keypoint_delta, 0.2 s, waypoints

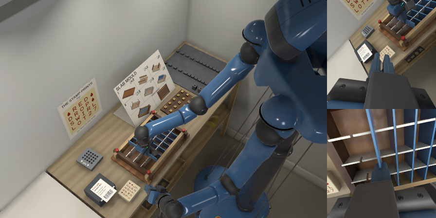R -72 1500 868, 7 99 10, 58 -12 81, 3. L -46 1328 584, -48 57 67, 83 55 12, 10. Base. Camera 1580, 1 79 62, 100 -2 0

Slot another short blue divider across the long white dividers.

R499502498502499504496500497 L500500500 B500500500
